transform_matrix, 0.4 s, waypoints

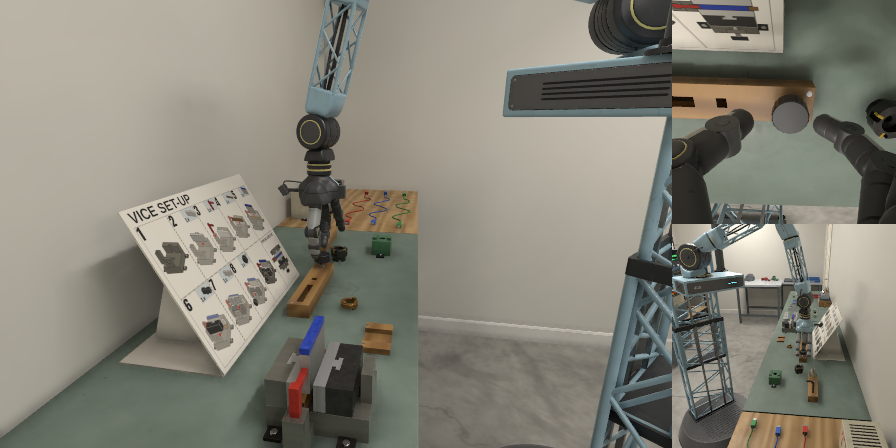R 553 366 92, -1 1 -100, 64 -77 -1, 56, tips 0 -41 176, 30 123 159, 0 38 178, -30 125 157. Base. Camera -218 911 401, 76 -59 -26, -61 -79 0
matrix: 0.769 0.640 -0.006 0.553 0.640 -0.769 0.006 0.366 0.000 -0.008 -1.000 0.092; gripper: 0.056; thumb: 0.000 -0.041 0.176; index: 0.030 0.123 0.159; middle: 0.000 0.038 0.178; ring: -0.030 0.125 0.157
base: 0.000 0.000 0.000

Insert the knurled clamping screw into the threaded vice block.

matrix: 0.774 0.633 0.010 0.553 0.633 -0.774 0.004 0.358 0.010 0.003 -1.000 0.063; gripper: 0.057; index: 0.030 0.125 0.157; ring: -0.030 0.125 0.156
